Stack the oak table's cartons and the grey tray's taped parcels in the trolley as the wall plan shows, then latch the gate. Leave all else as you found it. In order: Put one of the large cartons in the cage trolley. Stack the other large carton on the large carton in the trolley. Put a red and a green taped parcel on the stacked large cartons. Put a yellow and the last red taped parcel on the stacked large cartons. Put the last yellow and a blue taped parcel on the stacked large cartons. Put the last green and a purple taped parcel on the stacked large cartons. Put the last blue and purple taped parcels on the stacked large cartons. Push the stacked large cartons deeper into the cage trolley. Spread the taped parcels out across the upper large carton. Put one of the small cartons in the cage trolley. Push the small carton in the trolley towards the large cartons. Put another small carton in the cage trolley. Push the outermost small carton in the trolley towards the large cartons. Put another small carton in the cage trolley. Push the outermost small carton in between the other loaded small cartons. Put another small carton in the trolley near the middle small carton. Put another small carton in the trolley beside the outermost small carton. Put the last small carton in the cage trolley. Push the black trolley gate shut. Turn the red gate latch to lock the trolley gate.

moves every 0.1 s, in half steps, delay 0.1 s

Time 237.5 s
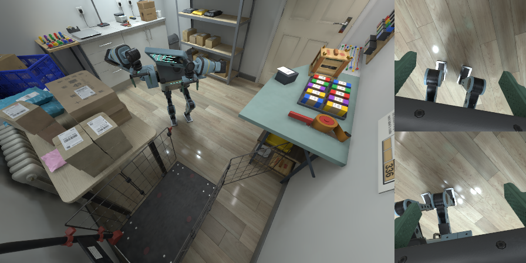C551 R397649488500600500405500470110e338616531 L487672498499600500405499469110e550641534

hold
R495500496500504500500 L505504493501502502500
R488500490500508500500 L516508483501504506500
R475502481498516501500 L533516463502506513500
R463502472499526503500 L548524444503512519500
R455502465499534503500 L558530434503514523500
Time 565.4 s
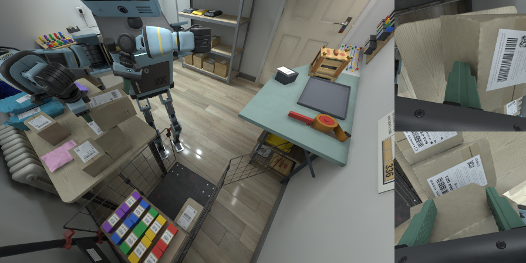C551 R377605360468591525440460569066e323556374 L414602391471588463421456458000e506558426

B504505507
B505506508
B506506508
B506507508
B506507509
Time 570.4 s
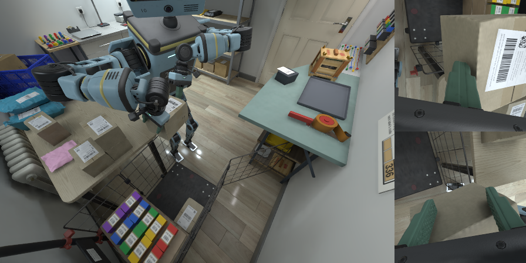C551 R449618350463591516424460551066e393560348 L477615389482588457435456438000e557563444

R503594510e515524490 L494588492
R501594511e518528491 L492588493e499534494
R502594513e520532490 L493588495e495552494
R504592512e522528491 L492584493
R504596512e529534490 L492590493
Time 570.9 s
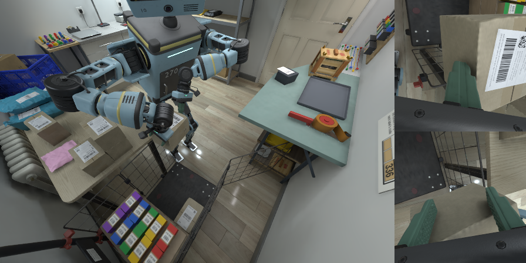C551 R449643350463591516424460551066e396568345 L476641389481588457435456438000e556576442

R504592512e531534491 L493584490
R503590514e528540493 L491582491
R504580512e520548494 L491570491
R506560512502500499500e514540497 L491550491
R505540513e513524498 L491532491495502503500
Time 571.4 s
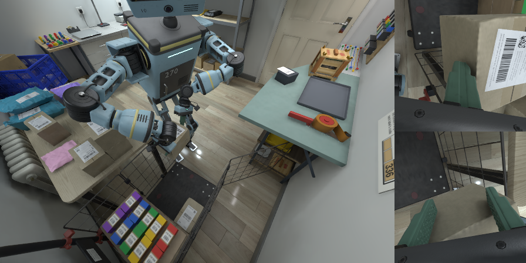C551 R449667351463591517424459551066e401579343 L476665390482588457435456438000e554592442

R507516510 L492510488
hold
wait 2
L492490488
hold
R507496510e501506497 Le504508498
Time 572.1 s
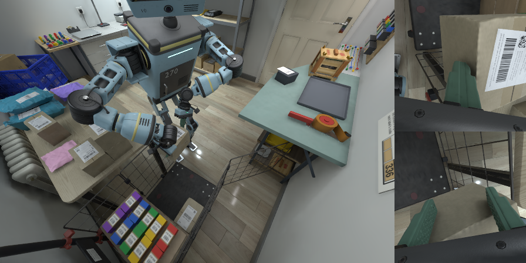C551 R449670351463591517424460551066e402582343 L476668390482588457434456438000e553596442

Re498512496 L494490488e506514495
Re495516496 Le508516494
Re495518496 Le509516491
Re494520496 Le509518491
Re494524496 Le509520491
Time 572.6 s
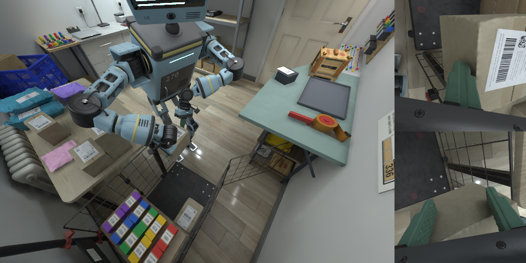C551 R449671351463591517424459551066e401585343 L476668390482588457434457438000e555599441

Re492524497 Le509520491
Re494528496 Le507524492
Re494528496 Le507522492
Re495530498 Le507522492
Re495530498 Le505522493
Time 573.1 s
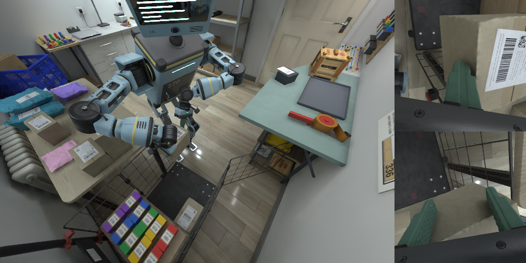C551 R449670351463591517424459551066e397593342 L476668390482588457434457438000e557605439

Re496526497 Le505520493
Re499528498 L494490488e505522493
Re499530498 Le504524494
Re499528498 Le504520494
Re501528497 Le504520494
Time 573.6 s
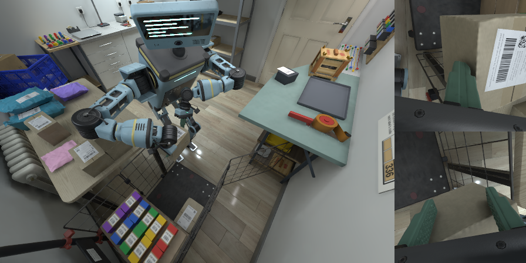C551 R449670351463591517424460551066e394601342 L476668390482588457434457438000e559611437

R507498510e501526497 L493492490e502520495
Re503522496 Le502516495
Re504518498 Le503514496
R505500509e504516498 L492494488e500514496
Re503510501 Le501510497
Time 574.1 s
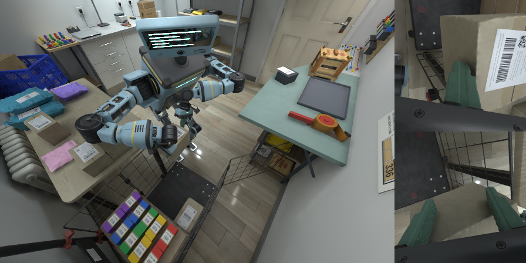C551 R449670351463591517424460550066e393608342 L476668390482588457434456438000e559616436

hold
Re505504497 Le499506498
hold
hold
hold
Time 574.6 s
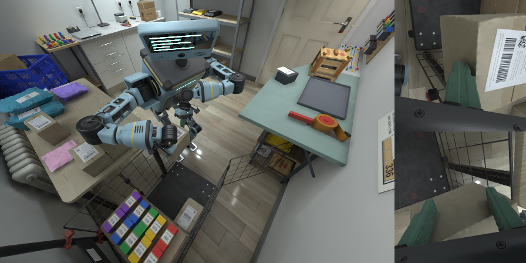C551 R449670351463591517424460550066e393611342 L476668390482588457434456438000e560618435

hold
R509514509 L498506487496502505500
R515530508 L504522487496504506500
R524550508 L511546486498504510500
R530570507 L517564485502504513500
R535584507 L520574483503504514500
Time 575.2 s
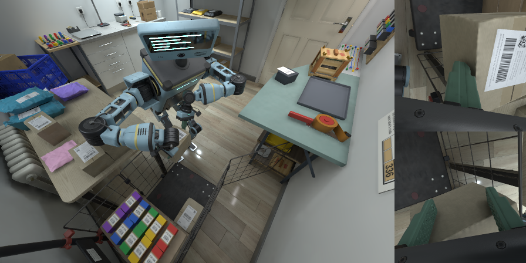C551 R451676350463591517424459551066e396612341 L478674389479589459435456438000e562622437

R537590506e555524485 L522578482503504514500
R538594508 L522582482503506514500
R539590507 L522582482501506515500
R538590508500500500500 L520582483501504515500
R538592508 L518580482501504515500e505546522
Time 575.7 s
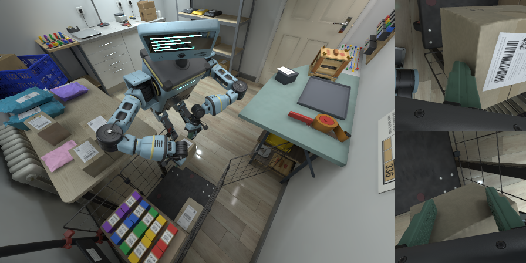C551 R460703349462591517424459551066e412623337 L487701388468589467437455437000e569641446

R530592510499500498500 L507580483500504513500
R518594513e544542502 L494580485
R502594517 L478582489494498505500
R489592519 L465580489490496503500
R481592521 L456580489489494501500
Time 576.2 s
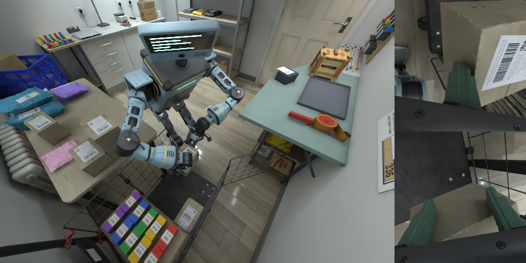C551 R463725348462591517425459551066e419632337 L490723387464589471439454435000e567651449

R480592522 L452580489489494501500
R480592522e518548513 L450580490489494501500
R481592523e522548516 L450580490488494499500
R481592525e521552519 L450578490488494499500
R483590524e523556522 L450576490488496499500
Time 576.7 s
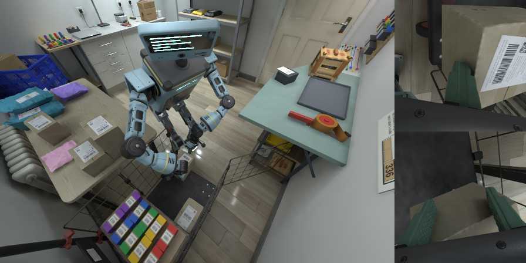C551 R455750349463591517424459551066e421645341 L482749389470589466442455432000e553669451

R489584523500502500500e524556526 L457568486489498501500
R498574521e527552527 L463560485490498503500
R506564521 L470550486
R513554520 L476536483
R517538520 L479522481
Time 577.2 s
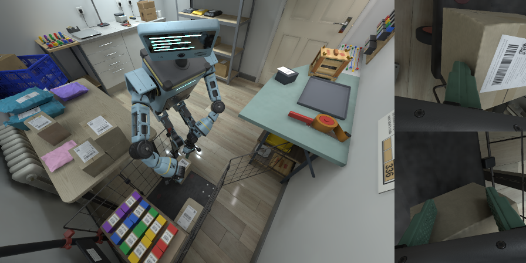C551 R449772350462591517425459551066e425659347 L476770390475589463444455431000e538680454

R517524520 L479510481
R517512520
hold
hold
R515508521 L478492484
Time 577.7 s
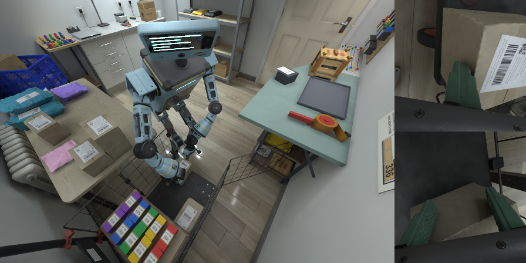C551 R449778350462591517425459552066e428663350 L476776390475589463444455431000e534682454

R514516520502500499500 L478500484
R514520520 L481504485
R514518518 L483504484
R513514516 L485500488
R511508512 L487498488
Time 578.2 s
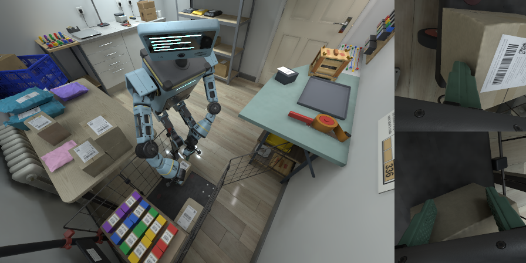C551 R449781350462591517424459551066e429667352 L476779390474589462444455431000e531683455

R510504511 L490498489
R509504509 L491498491
R506502504 L496498497
R504500495 L501500502
R501500488 L505502504
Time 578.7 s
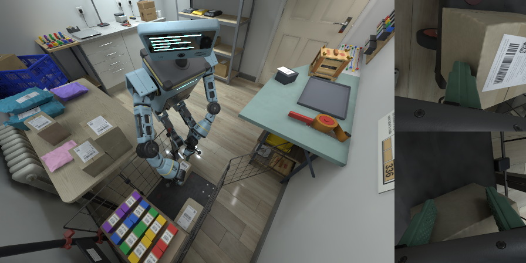C551 R449782350463591517424459551066e429667353 L476780391473588461444453432000e532684456

R498500487 L508502507
R498500492
R498500496
hold
hold
R500482500 L501482502
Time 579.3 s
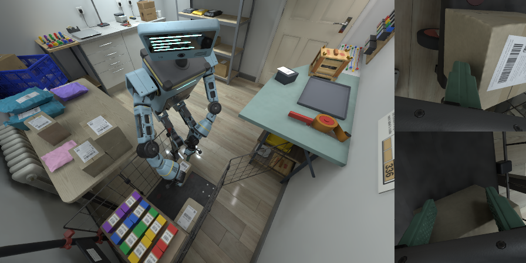C551 R448782348463591517424459551066e429668353 L477780392472587460444452433000e533684457

R498462501e486464473 L502460504
R498440501 L505438504
R500430509500500500503 L508424507
R515442526498500501500 L521412510e569466498
R533462546499498503500 L533408512e577458501
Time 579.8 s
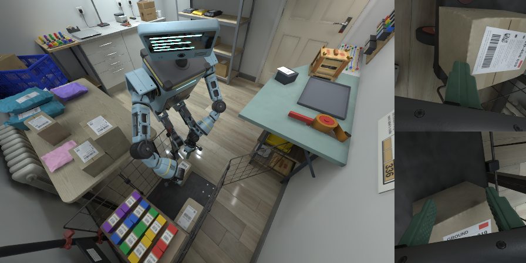C551 R448769349463591516424460552069e424656345 L478765393472587460444452433000e548679458

R544476560497498504500 L543406514e577454506
R549482565497498504503 L548404516e574448509
R550486567497498504500 L550404515e571444511
R551488568 L550404515e566440511
R551492568498500501500 L548406516e563438513
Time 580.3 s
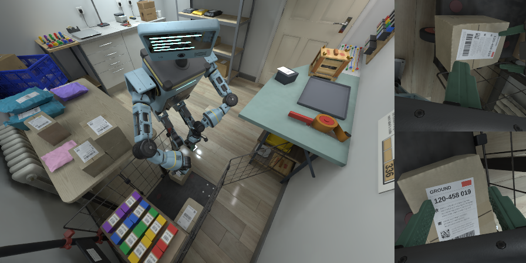C551 R460763364460591513424459551072e432656346 L489741397472587460444451433000e564668460

R550498571 L550404515e559436515
R551502573 L549404513e555434519
R548504572 L549406513e551430521
R548506572 L549406513e548428523
R544514568 L546414515e541434526
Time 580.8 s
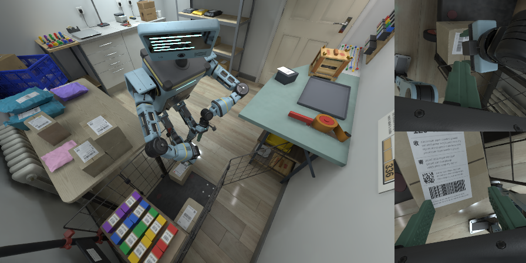C551 R473763384460591512424459551072e445661352 L503714401472587460444451433000e580650465

R533532546 L532436510e526450520
R515554526 L518462504
R504566507 L507484501
R496566493
R487546475500502500500e497520517 L502498499
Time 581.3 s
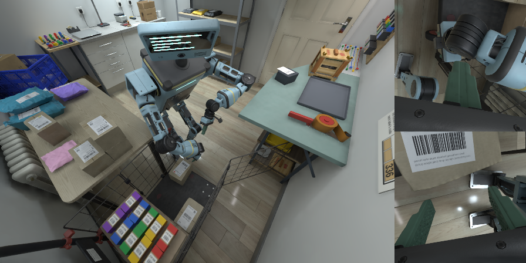C551 R480774395459591513425459551072e454670363 L510699403472587460444451433000e587638470

R480524461497508499500 L501494497
R480508443497520499500 L499484494
R477504433496530500500 L495476491
R472500429496532500500 L495472491
R467500431496528502500 L497470490
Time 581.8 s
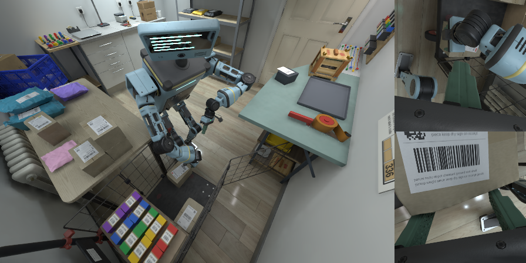C551 R476781383462591517432460562072e448672362 L510696402472587460444451433000e587636469

R458500436496522502500e465486475 L497468490
R450500442495516503500 L497468490
R442500449 L496468488
R436500454496498502500 L496468488
R430500460496488500500 L497466490
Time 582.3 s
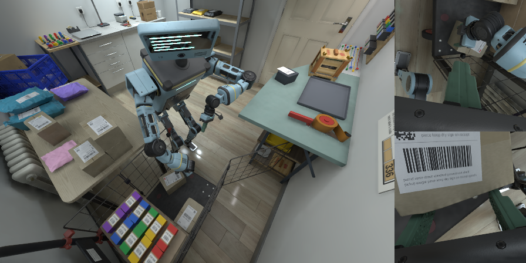C551 R464781367464591521445461574072e437669356 L509687399472587460444451433000e587631466

R430500464496478500500 L497466490
R428500465496472502500e469480482 L496468488
R428500465496468502500e471480483 L496468488
R433500465496468502500e464486487 L497470490
R440500466496472502500e456494493 L498472492
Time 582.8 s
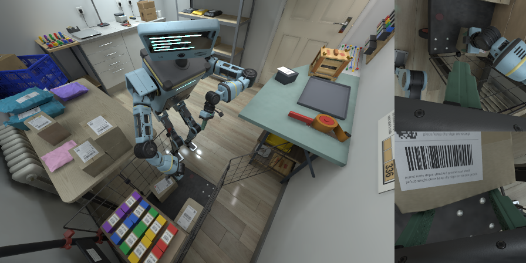C551 R445781357461591510431464563072e427665350 L508678396472587460444451433000e586626463

R460500471497482499500 L499482494
R477500481497490499500 L498492496
R491500491498496501500
hold
hold
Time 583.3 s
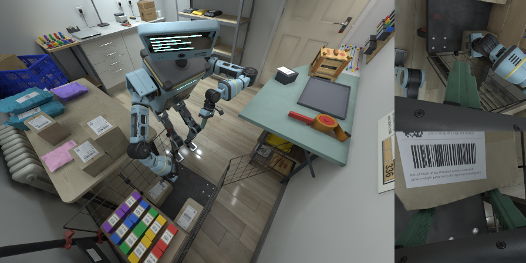C551 R435780350459591501422465552072e419663349 L508674395472587460444451433000e586623462

hold
hold
R504488503
R505472506
R509450509
R514430511502502499500 L502496499499500498500
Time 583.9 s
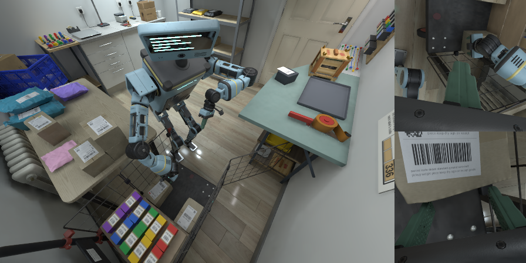C551 R436776351459591501422465552072e418662348 L508674395472587460444451433000e586623462

R522418507502504499500e478444475 L504490498499502498500
R530412505502504499500 L503482496498504496500
R541410501499506498500 L507474492498504496500
R548408498499508498500 L509466491495506496500
R551406494501508497500e499452485 L509462491495508496500e501470502
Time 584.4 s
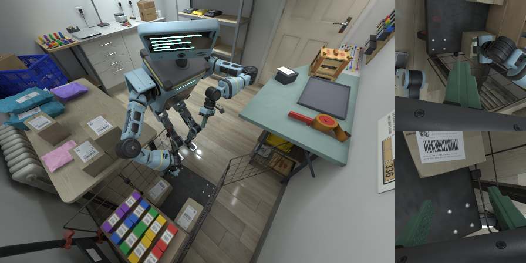C551 R444753352461592502424466555072e413648342 L509669394473587459441451435000e586621462

R553406493501508497500e503452485 L508462489495508496500e500468500
R555406494501508497500e503456487 L510464488495506496500
R553406493501508497500e506460490 L509464491497506495500
R553406493501508497500e509458491 L509460491497508495500
R554406495501508497500e512460492 L508462489495508496500
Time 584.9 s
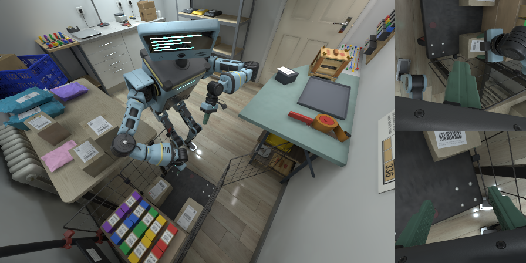C551 R458726351465593506427469561072e413636338 L512658391474587458434452442000e586613463

R554408495500508496500e514460493 L510462488495506496500
R553406493498508496500 L510462488495506496500
R553406493499510498500 L508462489495508496500
R553408493501508497500 L509464491495508496500
R551410494501508497500 L509464491495506496500
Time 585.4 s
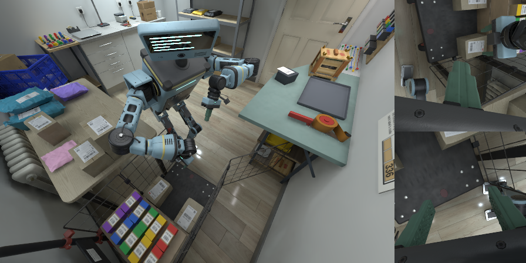C551 R473700349468595508431471567072e417625337 L514648388475586456428453449000e585607463

R546418494501508497500e529462499 L509468491495506496500
R536438495 L505474493498506496500
R521462498499502498500 L504484494498504496500
R511482499
L500498500
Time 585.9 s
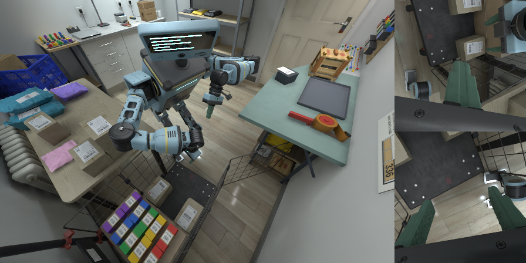C551 R482683349471595509434473570072e423617336 L516641386476586455424454454000e585604463

hold
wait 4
R500502500 L500502500
Re501494502 Le501494502
hold
Re504486503 Le499488503
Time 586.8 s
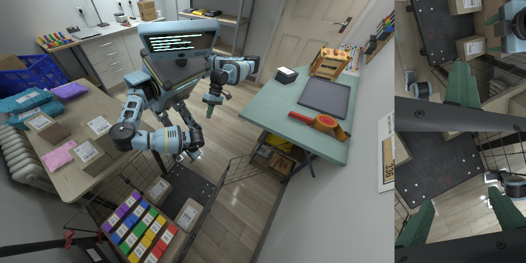C551 R482683349471595509434473570072e423616336 L516641387476586455424454453000e585603463

R498504501e504484503 L500504500e499488503
Re505482504 Le499484503
Re505484504 Le499484503
Re505478504 Le498482505
Re507478505 Le497482504
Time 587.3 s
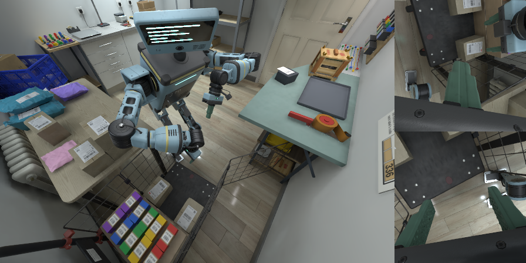C551 R482683348471595509434473570072e424612337 L516641386476586454424454454000e584599464

R500502500e507476505 L500502500e497480504
Re507480505 Le497480504
R498502501e505482506 Le497482504
Re506478508 Le497480504
Re509476509 Le496478505
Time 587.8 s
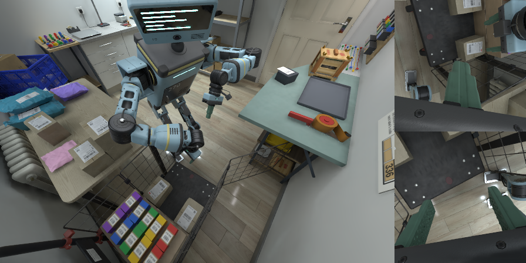C551 R482683348471595509434473570072e426606339 L516641386476586455424454453000e584594465

Re510474511 L498500501e494476505
Re512474510 L498502501501500502500e494474505
Re510476511 L500500500e494476505
R498500501e507482510 Le494480505
R500498500e507484510 L500498500e493482504
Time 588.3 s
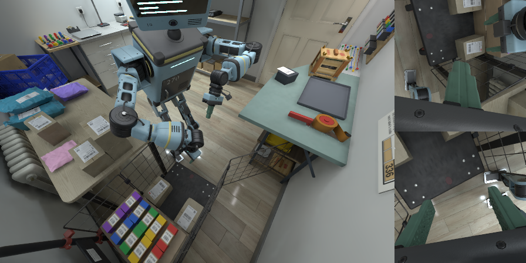C551 R482683348471595509434473570072e428599342 L516641386475586455425454453000e582587466

Re506486508 Le495486503
hold
R500498500e502492504 L500498500e496492502
hold
hold
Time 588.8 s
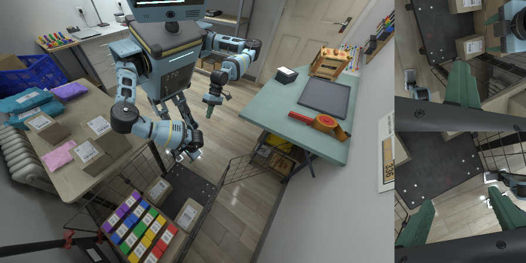C551 R482684349471595510434472570072e430596344 L516641387475586455425454453000e581584467

hold
hold
hold
hold
R505486493500502500500 L507494492499500498500
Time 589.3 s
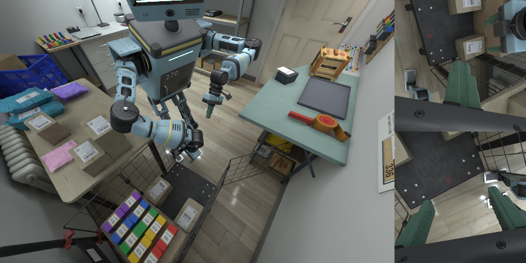C551 R482683348471595509434473570072e430595344 L516641386475586455425454453000e581584467

R510472484499504498500 L518490482496502497500
R518450473499506498500 L532482466495506496500
R524432463501508497500 L543476453495508496500
R531420455500510496500 L550472445495508496500
R529418451500510496497e508460498 L553472441495508494500
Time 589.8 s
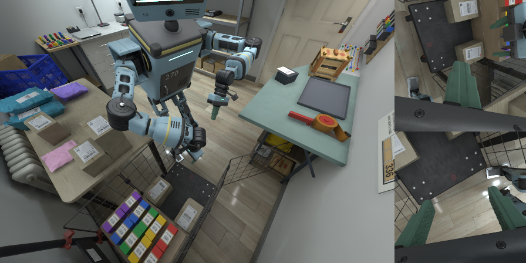C551 R487671342473596511437474573072e430591343 L524637378476585453421455458000e580582467

R532414452498510496500 L555468440495510494500
R532414452498510496500 L555468440495510494500
R531414451499510494500 L555470440494508492500
R531414451499510494500 L555470440492508493500
R532414452498510496500 L553470441493510495500
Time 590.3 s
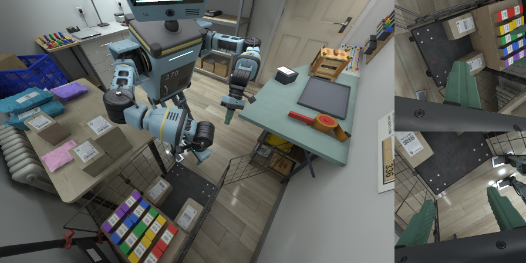C551 R495647328479597512443478579069e433581343 L539628362477584451415458467000e577581462

R530414453498510496497e535462511 L553472441495510494500
R528420454500510496500e543460514 L552472444495508494500
R526428458500508496500e542472517 L546472449495506494500
R520446469499506498500 L535480462495506496500
R512466480497504499500 L523488475495504496500
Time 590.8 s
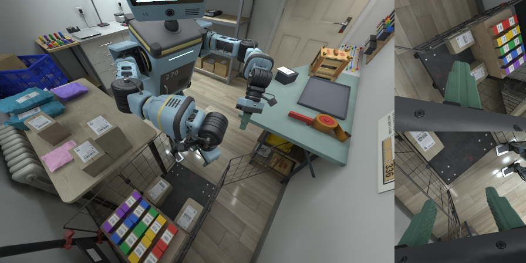C551 R503625317484598514450480584066e443572347 L552621347477583449411461477000e570580453

R506484490 L512496489
R501494497
hold
hold
hold
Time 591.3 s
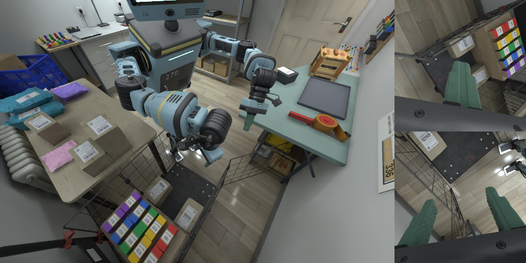C551 R504622315485598513450481585066e447571348 L554620345477582448410462478000e567580450

B498498497
B496495491
L497498499 B493492485
B489488479
B486484473
B483482468
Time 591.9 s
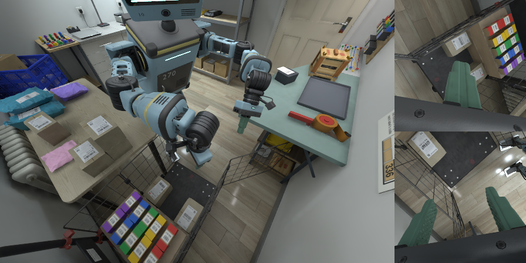C551 R492622313485598514454481587066e436571348 L545620341475582449409462482000e561580445

B481479462
B478476458
B476474453
B473472449
B471470445
